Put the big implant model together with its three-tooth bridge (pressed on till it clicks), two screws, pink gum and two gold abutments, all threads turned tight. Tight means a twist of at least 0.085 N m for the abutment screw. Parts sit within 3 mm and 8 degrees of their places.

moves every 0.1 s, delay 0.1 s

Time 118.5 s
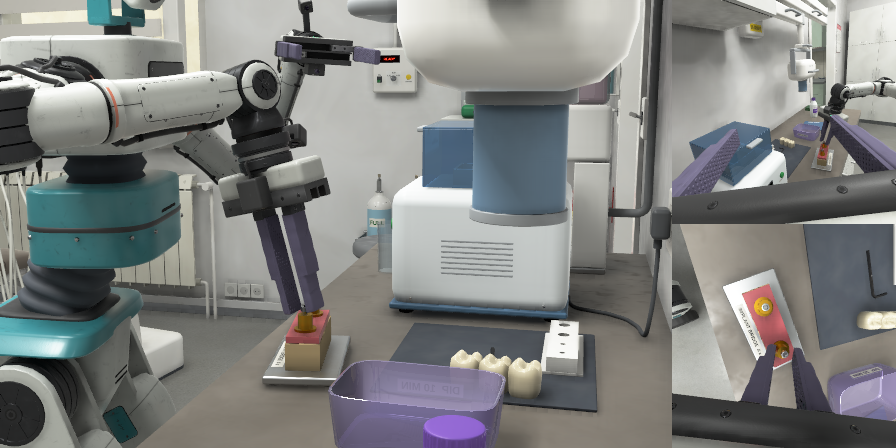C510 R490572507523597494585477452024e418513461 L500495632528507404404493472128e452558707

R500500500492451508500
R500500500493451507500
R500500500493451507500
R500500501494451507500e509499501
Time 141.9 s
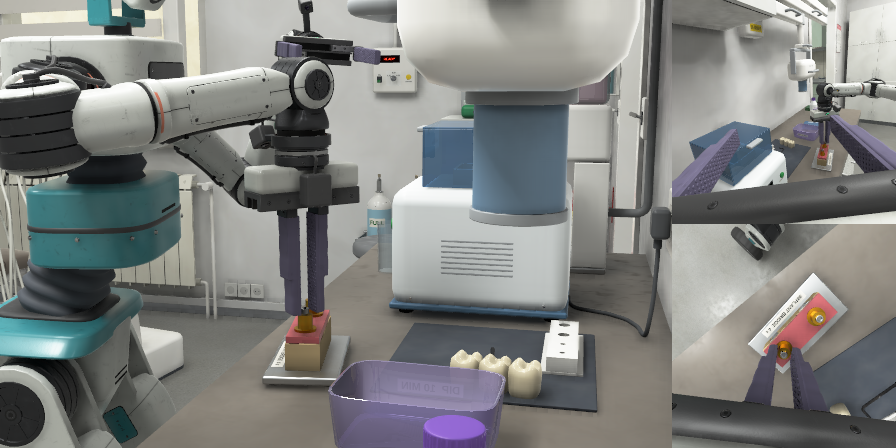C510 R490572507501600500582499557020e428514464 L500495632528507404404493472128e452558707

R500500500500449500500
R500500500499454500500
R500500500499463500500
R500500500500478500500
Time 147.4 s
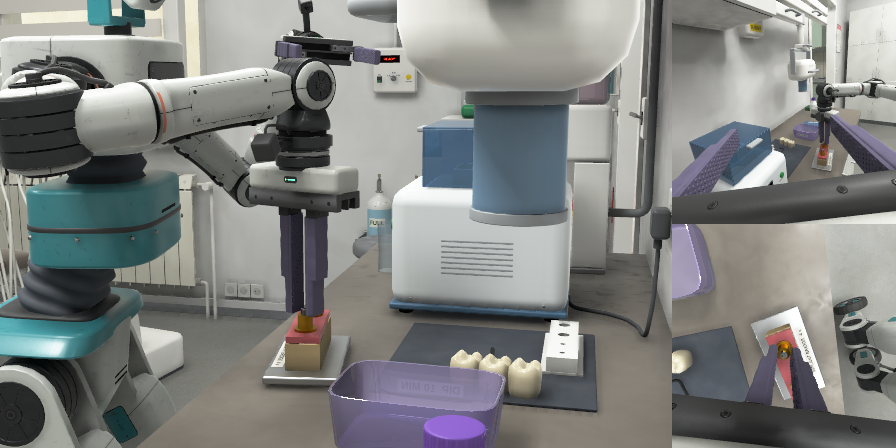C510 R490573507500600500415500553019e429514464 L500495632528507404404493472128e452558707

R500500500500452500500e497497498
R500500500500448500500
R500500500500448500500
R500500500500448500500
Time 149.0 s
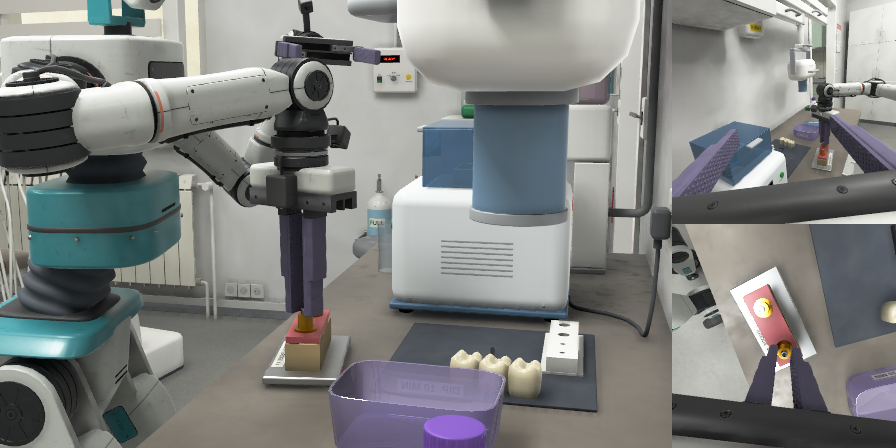C510 R490573507501600500583499444019e428514464 L500495632528507404404493472128e452558707

R500500500500448500500
R500500500500448500500e499496499
R500500500500448500500
R500500500500448500500
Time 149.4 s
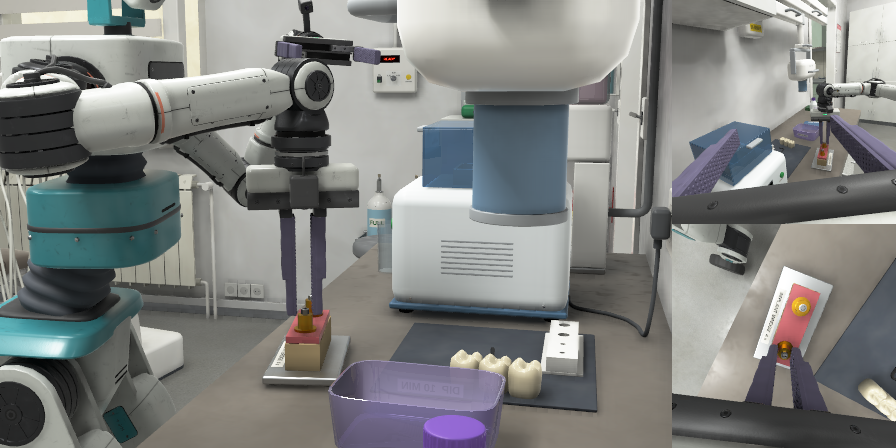C510 R489573507500600500598500520019e428513464 L500495632528507404404493472128e452558707

R500500500500448500500
R500500500500448500500
R500500500500449500500
R500500500500454500500
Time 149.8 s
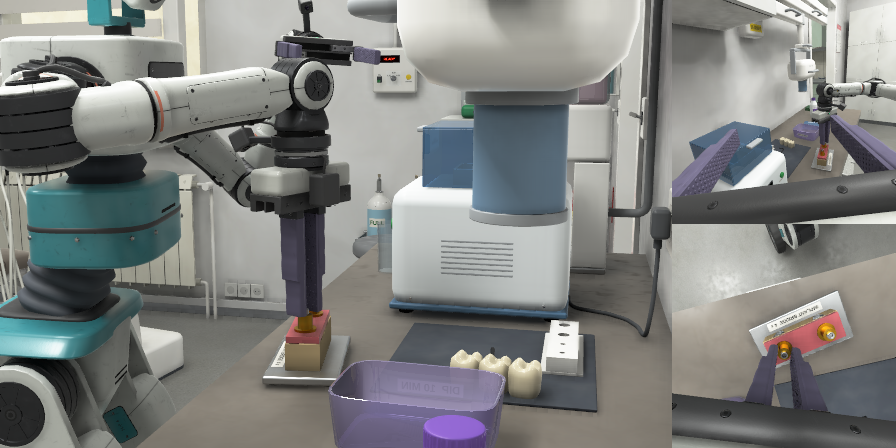C510 R490573507501600500554500584019e428514464 L500495632528507404404493472128e452558707

R500500500500463500500
R500500500500478500500
hold
hold
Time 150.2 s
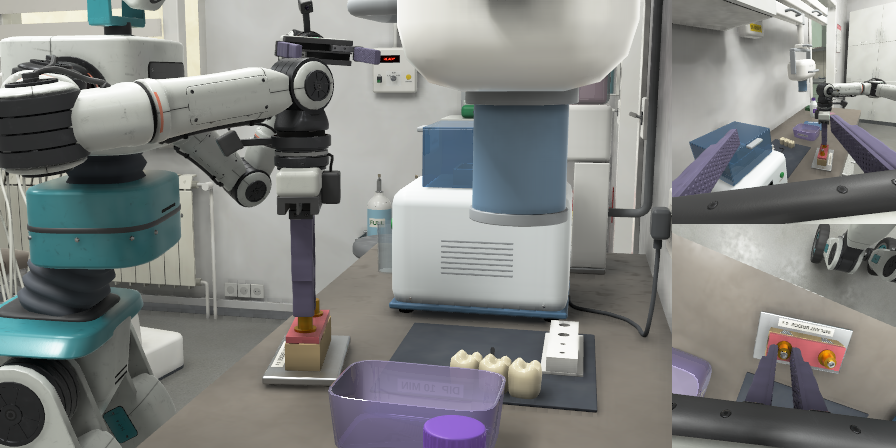C510 R490573507501600501502499600019e428514464 L500495632528507404404493472128e452558707

R500500500499500500481
hold
hold
hold
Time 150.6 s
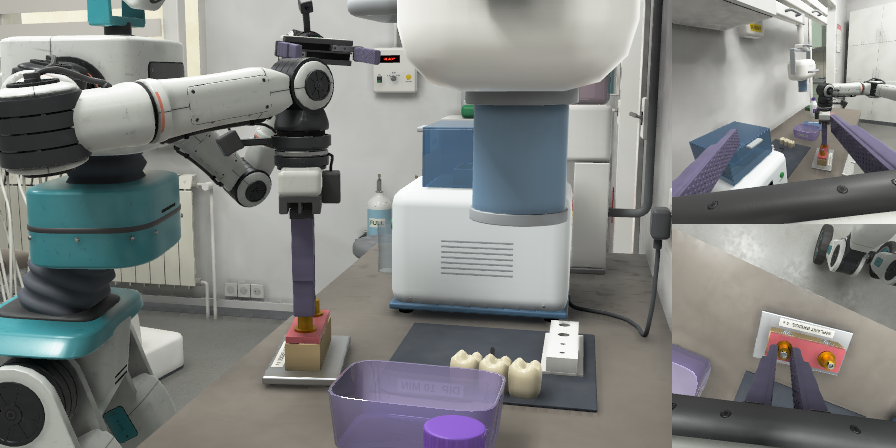C510 R490573507501600500501500600019e429514464 L500495632528507404404493472128e452558707

hold
hold
R500500500500502500500
R500500500500514500500
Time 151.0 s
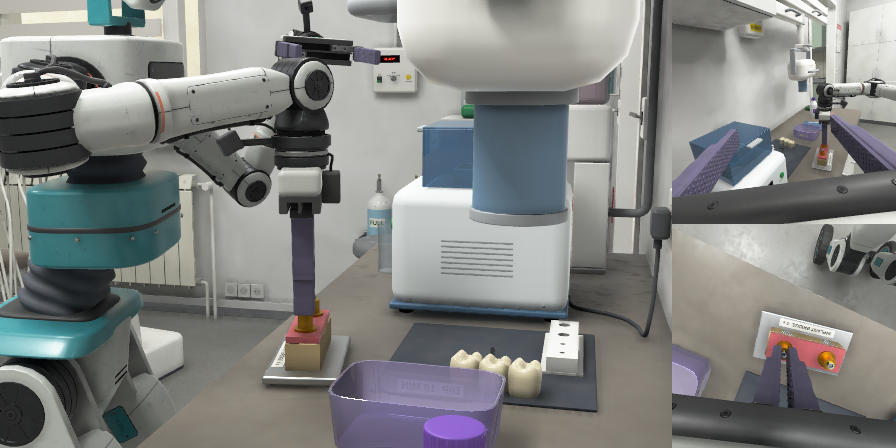C510 R490573507501600500501500600009e429514464 L500495632528507404404493472128e452558707

R500500500500528500500
R500500500500540500500
R500500500501548500500e500496500
R500500499501551500500
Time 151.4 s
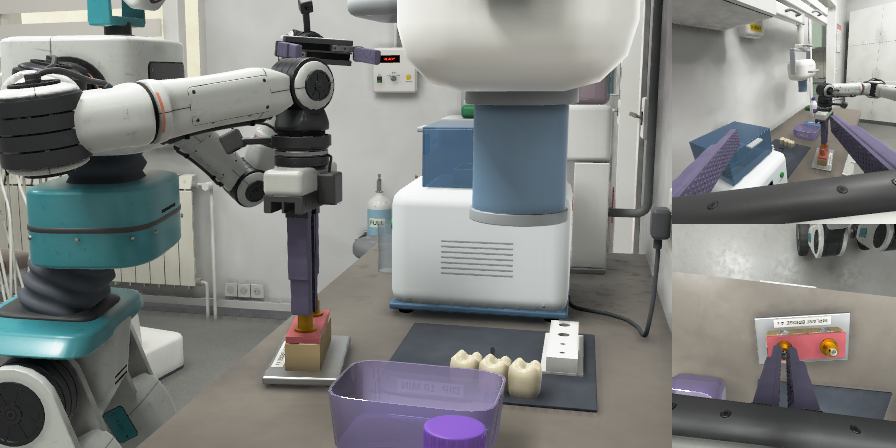C510 R490573507500600500539500592009e429514464 L500495632528507404404493472128e452558707

R500500499500552500500
R499500499500552500500
R499500499500552500500
R499500499500552500500
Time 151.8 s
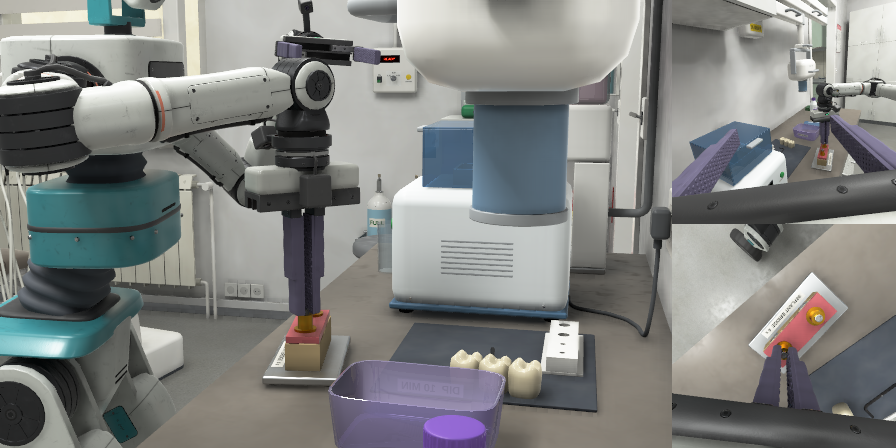C510 R490573507500600500593500537009e428514464 L500495632528507404404493472128e452558707

R499500499500553500500
R499500499500553500500
R499500499500552500500
R499500499500552501500e501496500
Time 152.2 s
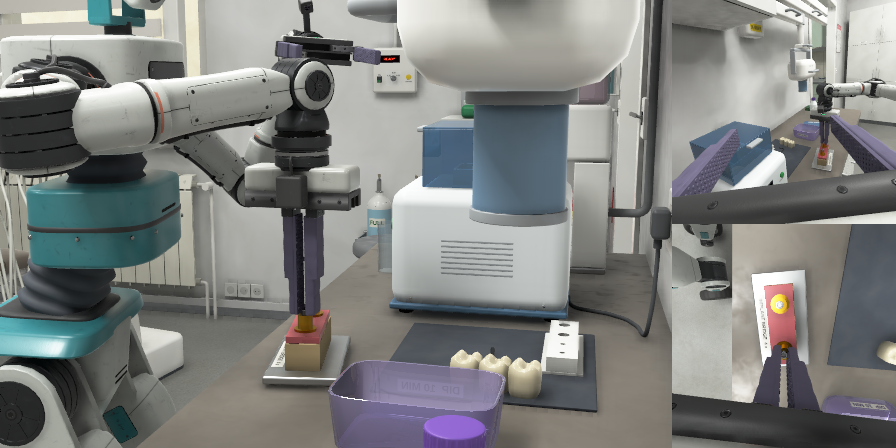C510 R490573507501600500591500459009e428514464 L500495632528507404404493472128e452558707

R499500499500552501500
R499500499499552500500
R499500499499552500500
R499500499500552500500
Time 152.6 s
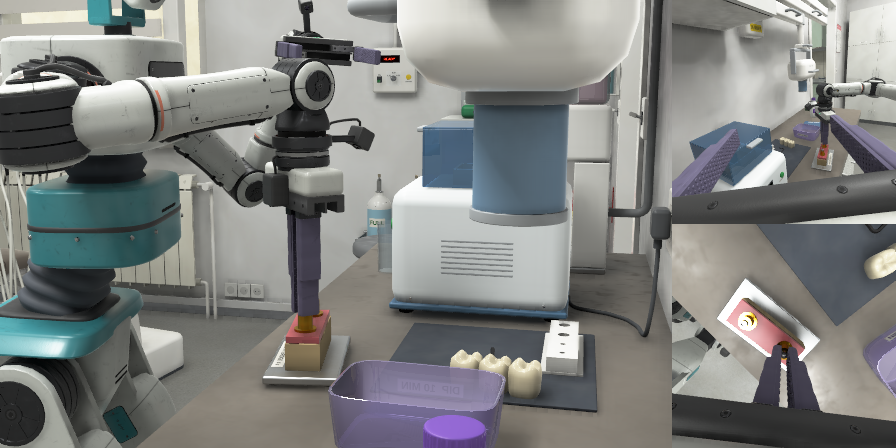C510 R490573507501600500534500406009e428513464 L500495632528507404404493472128e452558707

R499500500500553500500
R499500500500553500500
R499500500500552501500
R499500500500552501500
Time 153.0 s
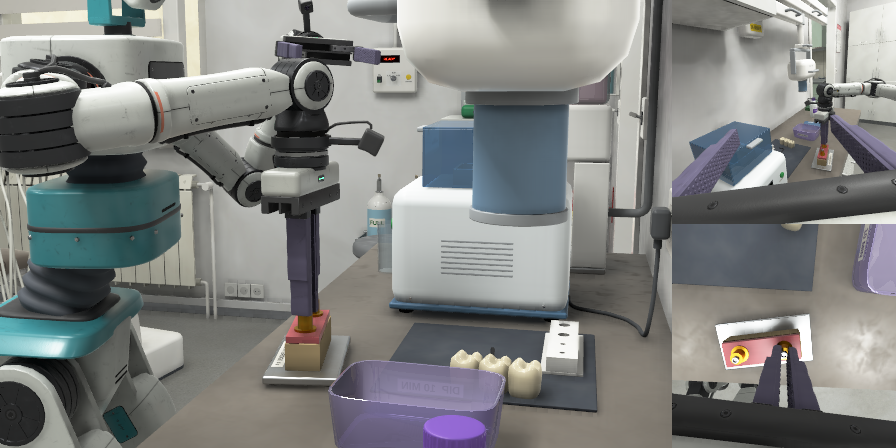C510 R490573507501600500455500410009e428514464 L500495632528507404404493472128e452558707

R500500499500552500500
R500500499500553500500e500498500
R499500499500553500500
R499500499499553500500
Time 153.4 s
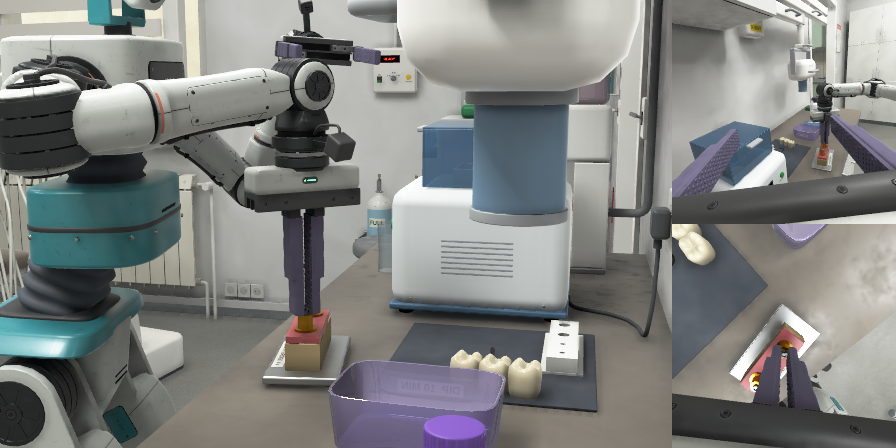C510 R490573507500600501405501469009e428514464 L500495632528507404404493472128e452558707

R499500500500552501500
R499500500500546501500
R499501500500537500500
R499501500500522500500
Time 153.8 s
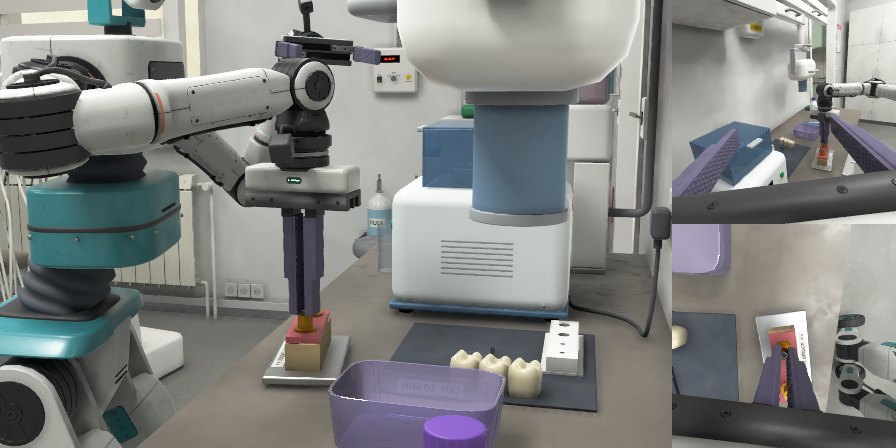C510 R490573507500600500410500544009e428514464 L500495632528507404404493472128e452558707

hold
R500501500500502501500
hold
hold
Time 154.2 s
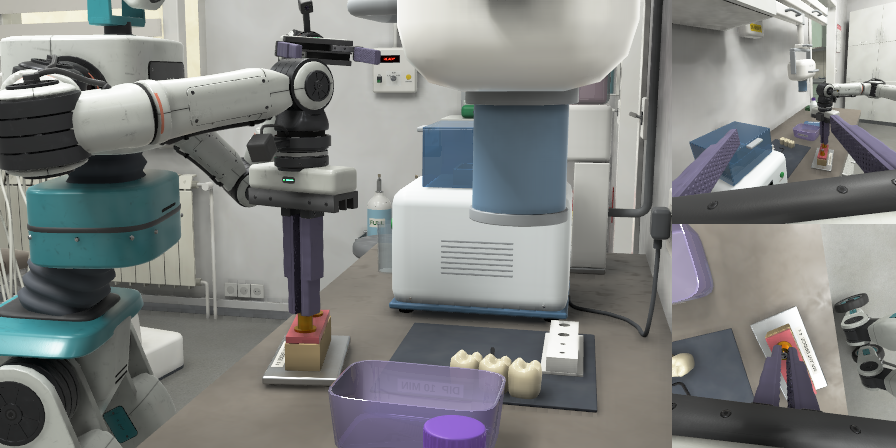C510 R490573507500600500420500560009e428514464 L500495632528507404404493472128e452558707

R500500500500500500513
hold
hold
hold
hold
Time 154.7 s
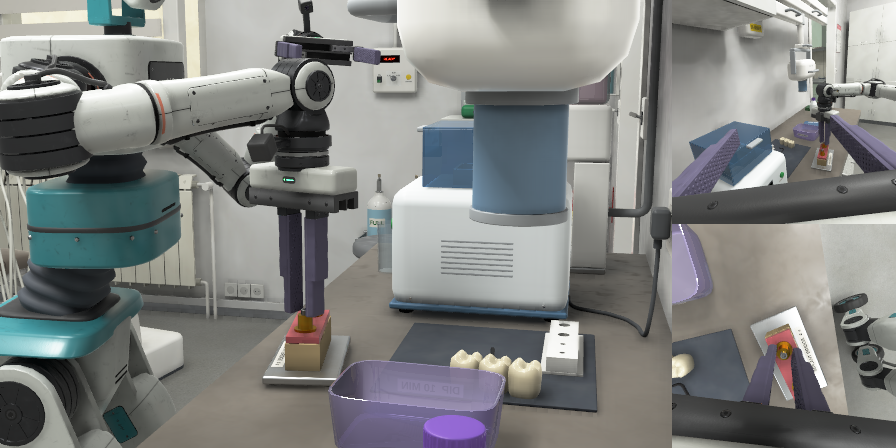C510 R489573507500600500420500560022e429514464 L500495632528507404404493472128e452558707

R500493500
R501486500500499500535e502493500
R510482497499490498500
R521482493497479496500
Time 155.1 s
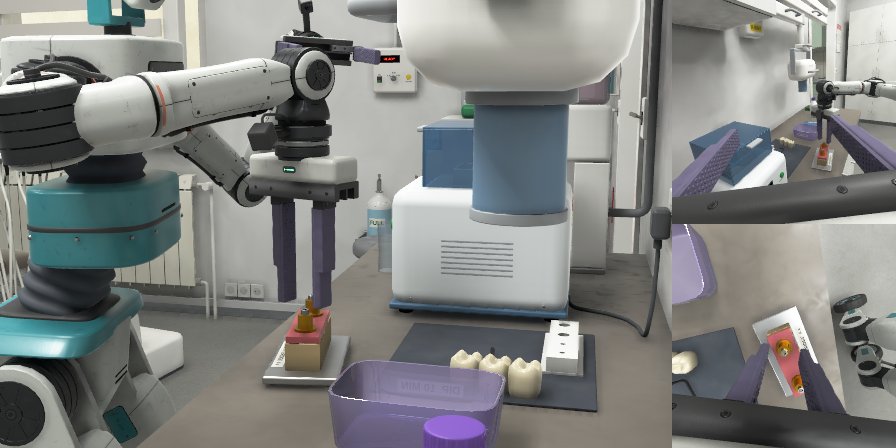C510 R490569507501600500419501558053e429513464 L500495632528507404404493472128e452558707

R531492490496469495500
R538503489494462495500
R540507488492460495500
R541508488491459495500
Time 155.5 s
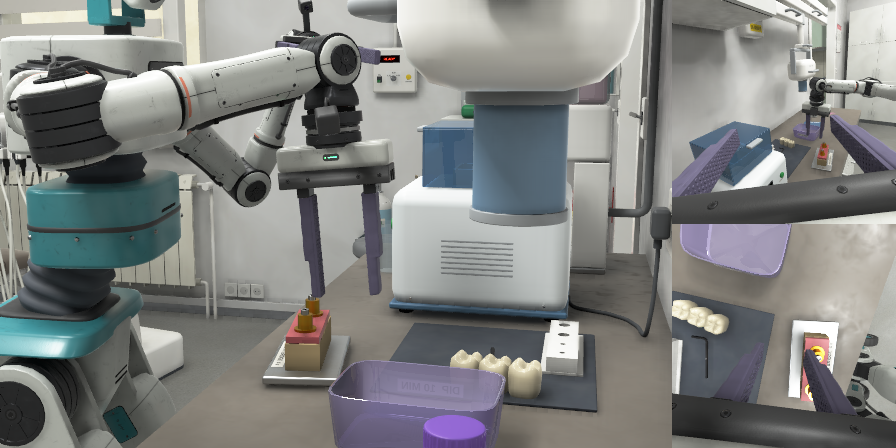C510 R505566502509599495401510512057e435513466 L500495632528507404404493472128e452558707

R541508487490458495500
R541508487489458495500
R541507487488459496500e514498507
R541508487487460497500
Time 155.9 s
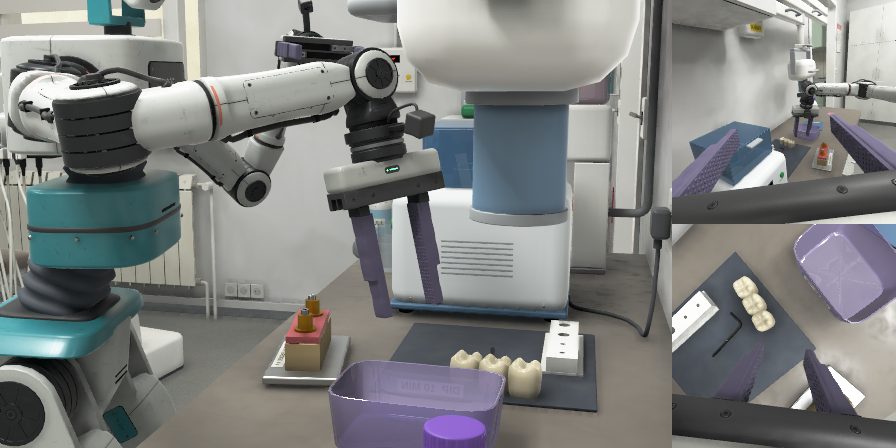C510 R523570497520597489415512449057e442514469 L500495632528507404404493472128e452558707

R538509488487462497500
R533512490487467497500
R525515492491479498500
R516518494
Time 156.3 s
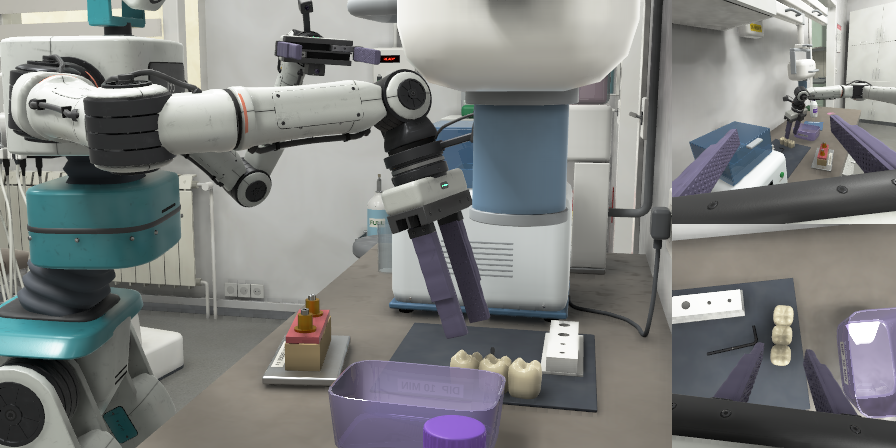C510 R538574492531594484453501412057e448515473 L500495632528507404404493472128e452558707

R508515497
R503508498
R501503499
hold
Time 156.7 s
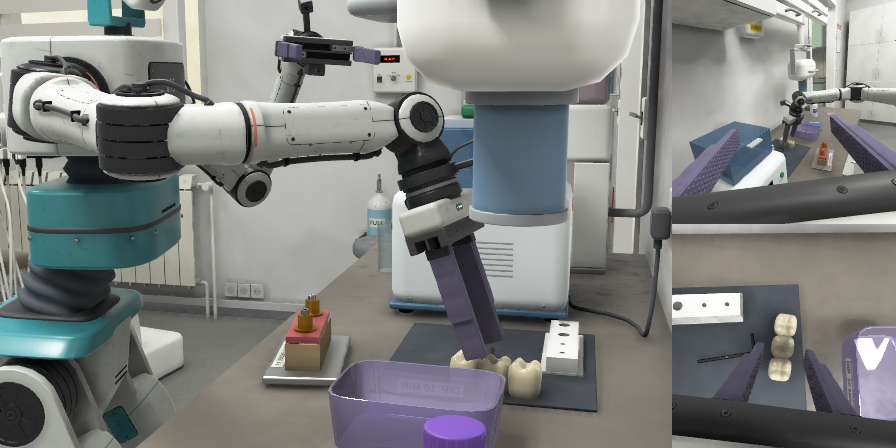C510 R542579491531594484455500411057e450517475 L500495632528507404404493472128e452558707

hold
hold
R502506500
R504512499
R506515499
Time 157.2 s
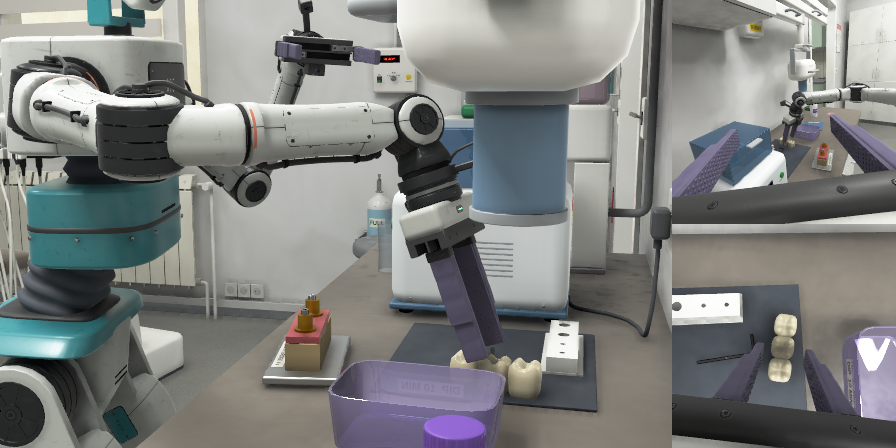C510 R542580491532594484455500411057e450517475 L500495632528507404404493472128e452558707

R506515498
R505513498500499499500
R503510498
R502505499
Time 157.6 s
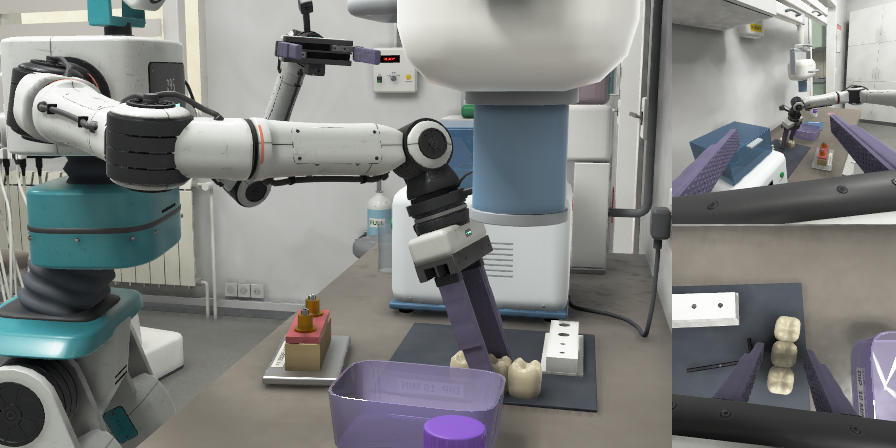C510 R544587490532594484456500410057e452520476 L500495632528507404404493472128e452558707

hold
hold
R500500500500500500460
R500500500500500500460
R500500500500500500460
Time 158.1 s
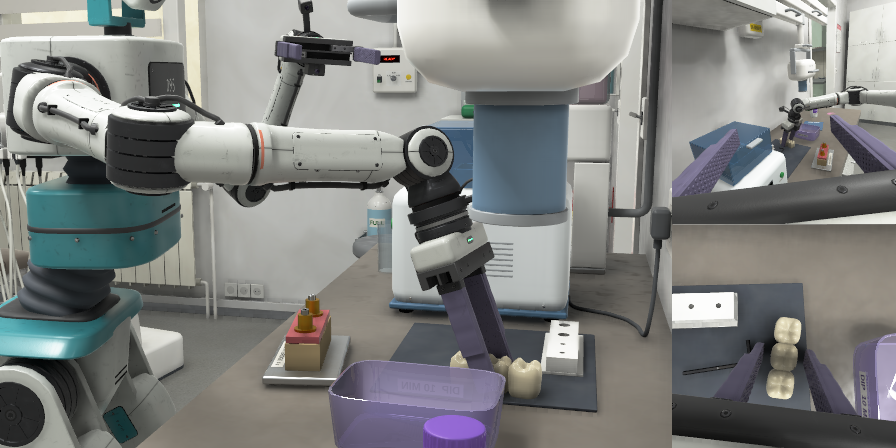C510 R545588490532593484456500410057e452520476 L500495632528507404404493472128e452558707

R500500500500500500460
R500500500500500500466
hold
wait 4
R500492500
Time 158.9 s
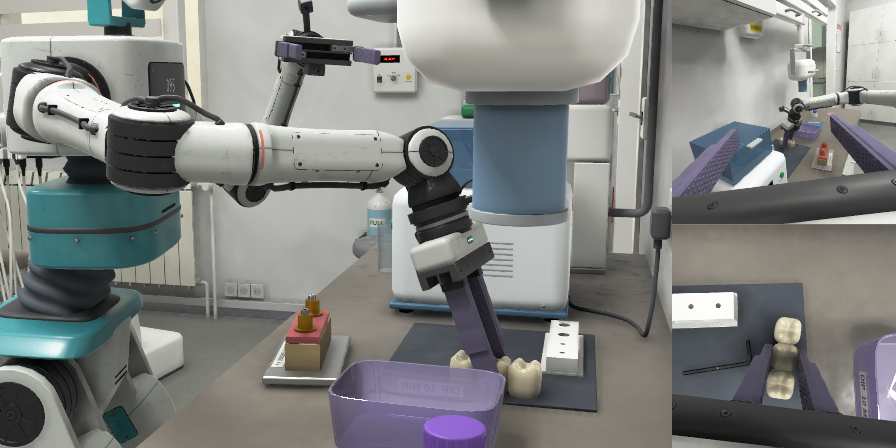C510 R545588490532593484456500410034e452520476 L500495632528507404404493472128e452558707

R500482500
R500468500
R498457501500499500500
R492459504500494502500
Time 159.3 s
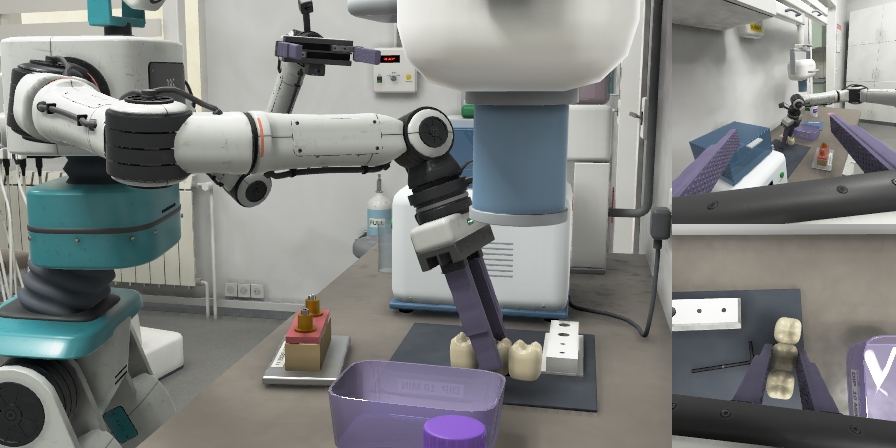C510 R545581490532593484456500410034e452518476 L500495632528507404404493472128e452558707

R485467507500488503500
R478480511500478506500
R472490514499469508500
R468494517500465507500
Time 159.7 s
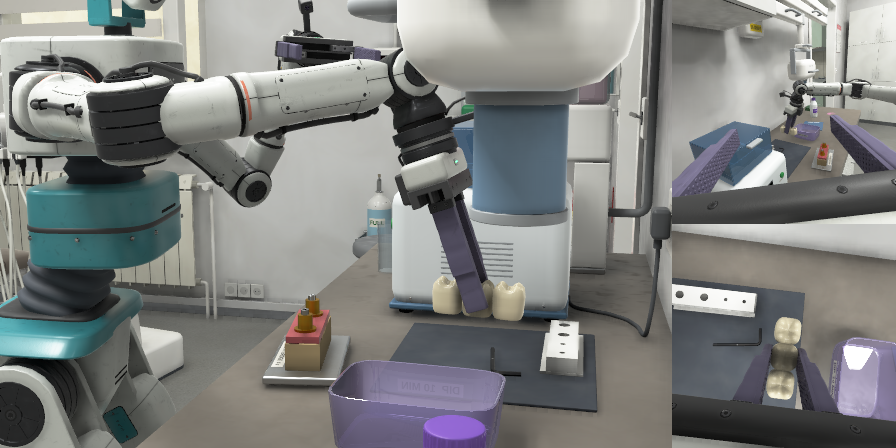C510 R538566493530595490475498403034e448513473 L500495632528507404404493472128e452558707

R466496517501464506500
R465498517501464505500e480495489
R465498518502464504500
R465497518503464503500
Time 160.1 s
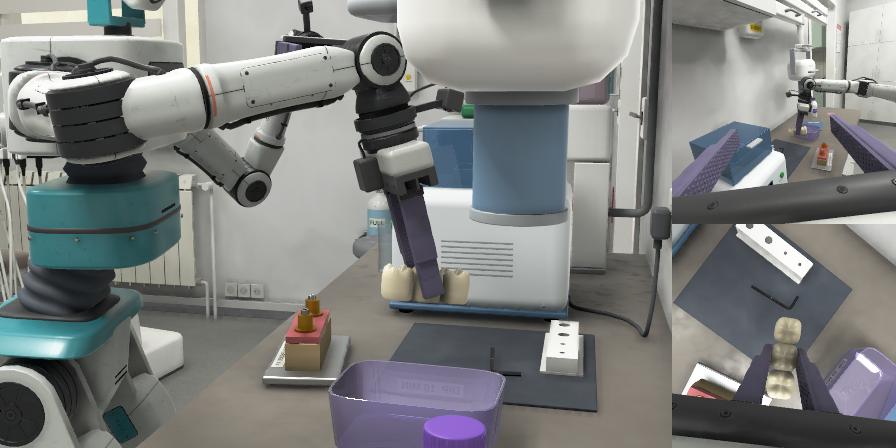C510 R524564500523597505529498404034e440511468 L500495632528507404404493472128e452558707

R465498518503464502500
R466498518504465500500
R465497518505465499500
R465496517506464497500
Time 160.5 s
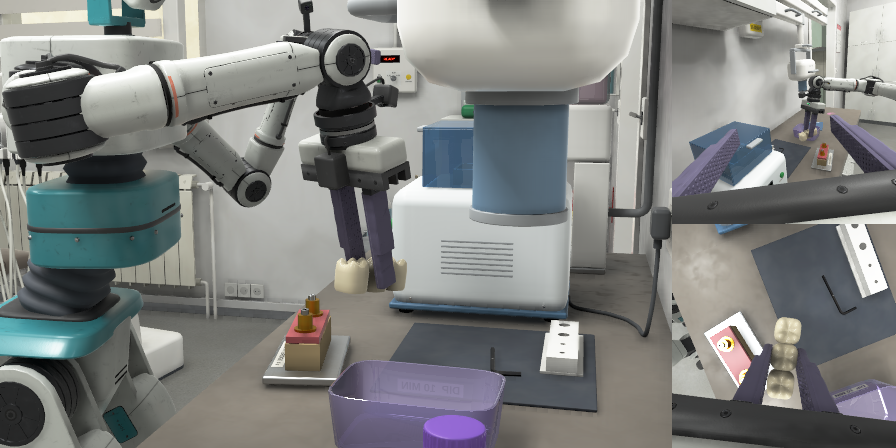C510 R508563508515597519575502434034e431511464 L500495632528507404404493472128e452558707

R466497517506465496500
R472503514506471497500
R479509511505478498500
R488515506503488499500
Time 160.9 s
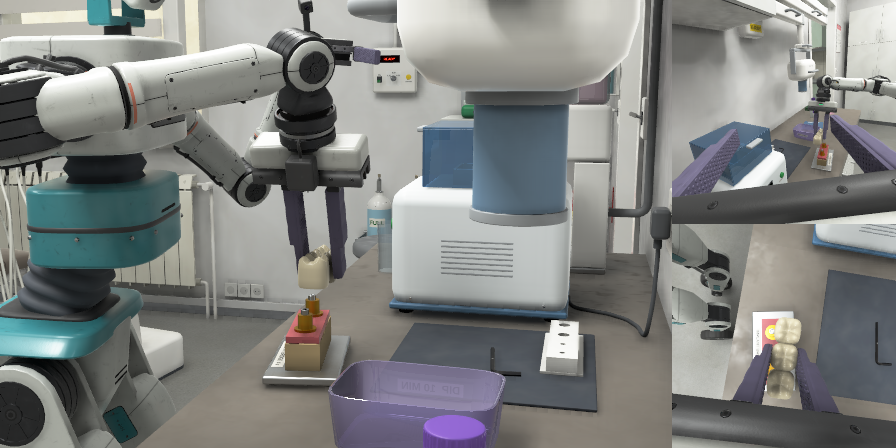C510 R494563515506594533598501479034e422512462 L500495632528507404404493472128e452558707

R495518502
R500513500500499500500
R501507500
hold
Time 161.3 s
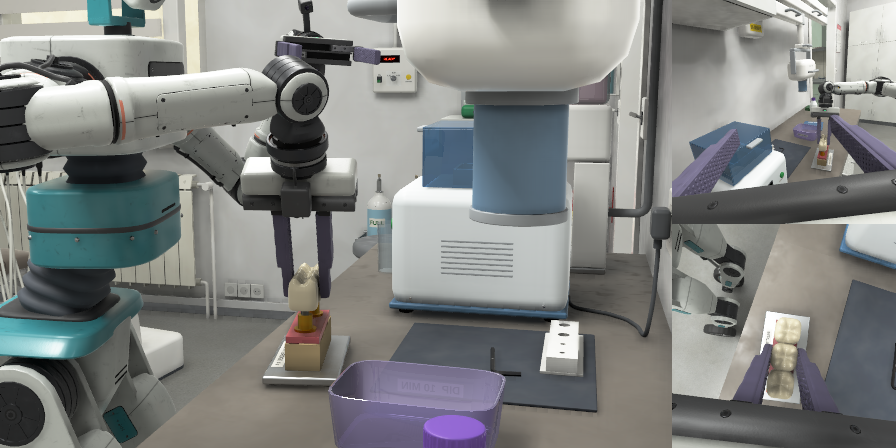C510 R490569517503593536600500490034e420513462 L500495632528507404404493472128e452558707

hold
hold
R500500499
R500501498
R500502498
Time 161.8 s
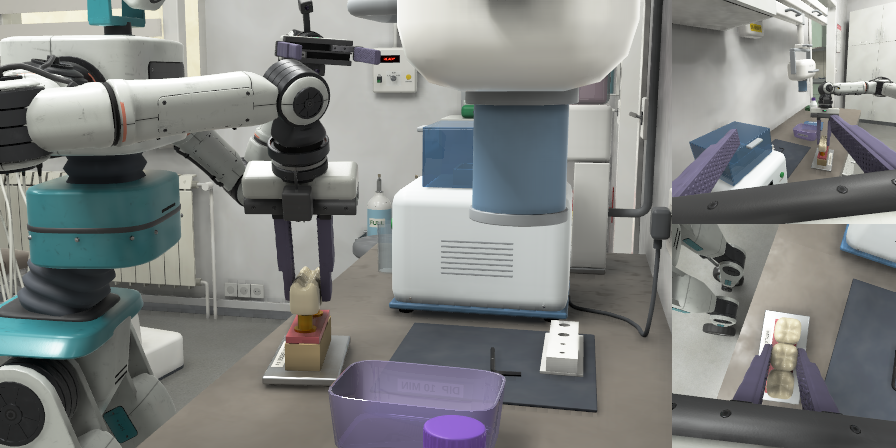C510 R491570517503593536600500490034e420513462 L500495632528507404404493472128e452558707

R500504499
R500505500
R500505500499501500500
R500500500500500500500
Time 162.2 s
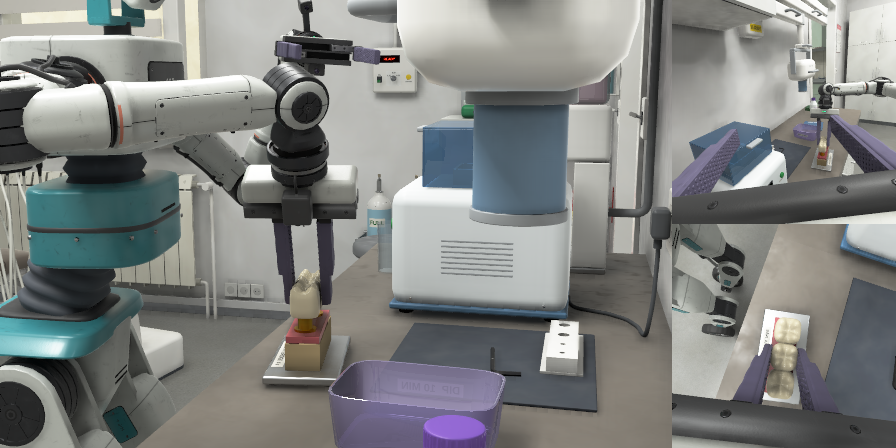C510 R491571516504593537600500490034e419513462 L500495632528507404404493472128e452558707

R500500500499500500500
hold
hold
hold
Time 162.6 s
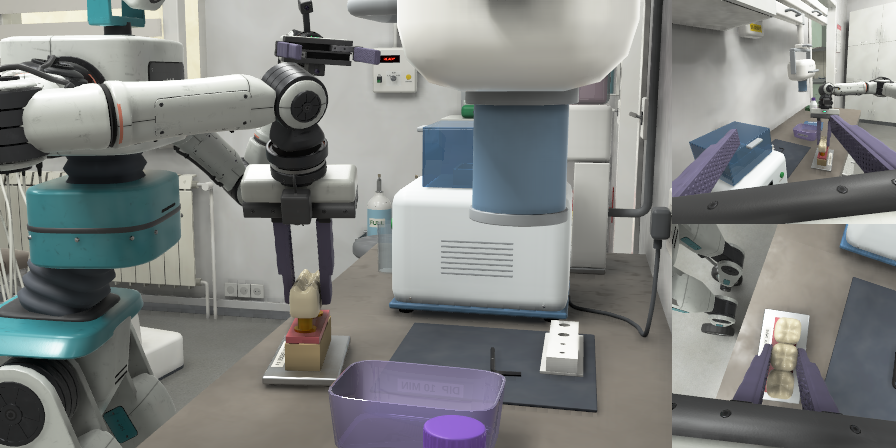C510 R491571516504593536599500490034e419513462 L500495632528507404404493472128e452558707

hold
R500497500
R500494500499500500500
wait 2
R500501501
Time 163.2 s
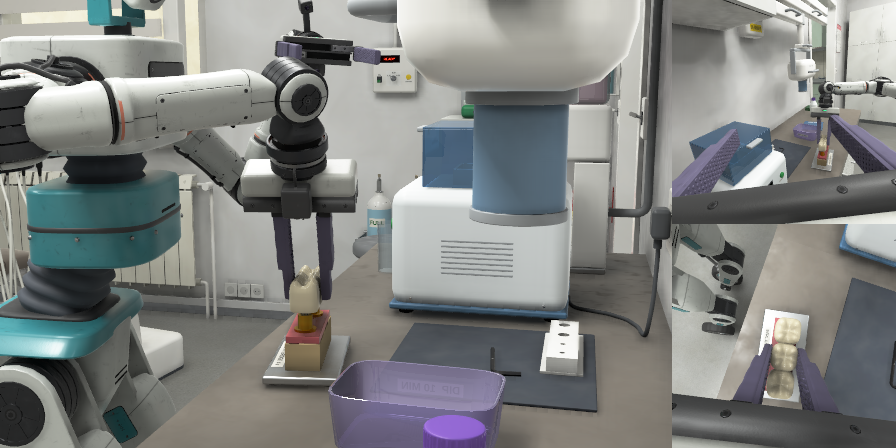C510 R491569516504594535599500490034e420513462 L500495632528507404404493472128e452558707

R500502500
hold
hold
hold
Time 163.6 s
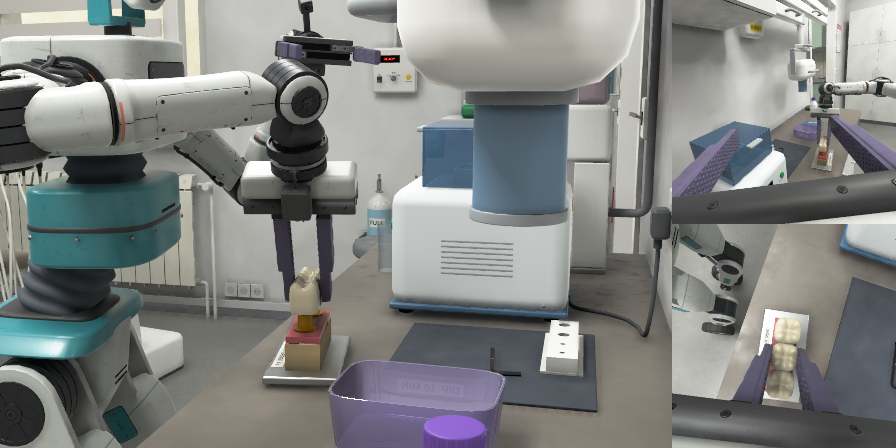C510 R491570516504594535599500490034e420513462 L500495632528507404404493472128e452558707

R500500501
R500501501500500501500
R500502501
R500504500
R500505499
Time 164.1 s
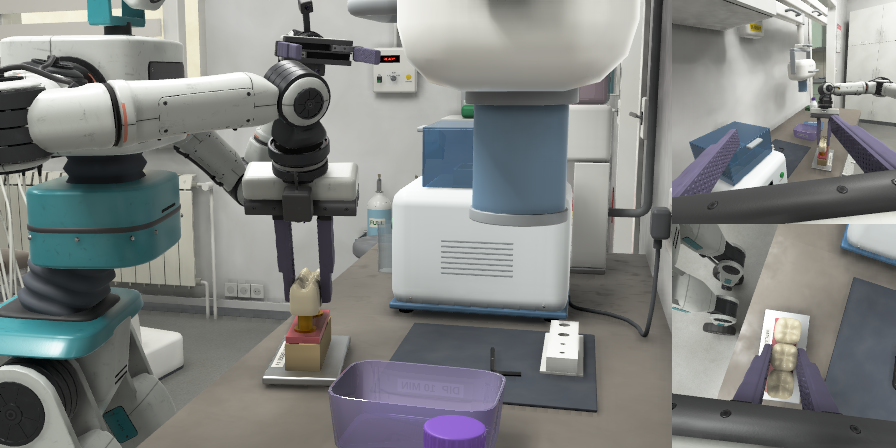C510 R491570516503594535600501490034e420513462 L500495632528507404404493472128e452558707

R500505499
R500504500
R500504500
R500505500
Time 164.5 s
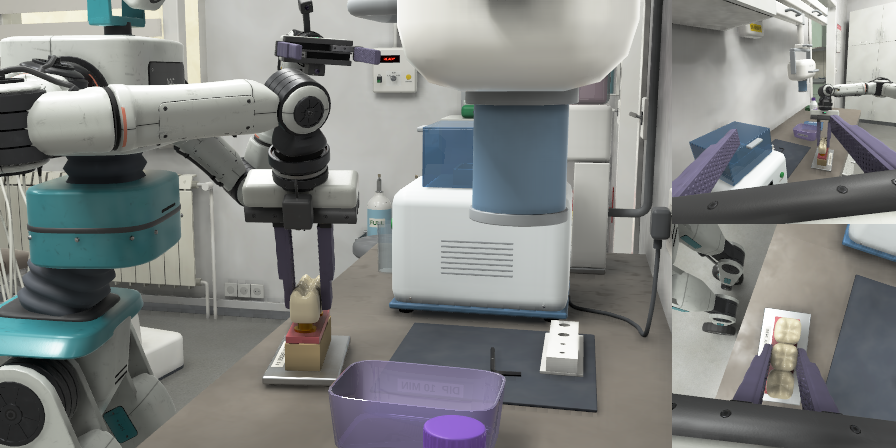C510 R491573516503594535599500490034e420514462 L500495632528507404404493472128e452558707

R500505500
R500504500
hold
hold
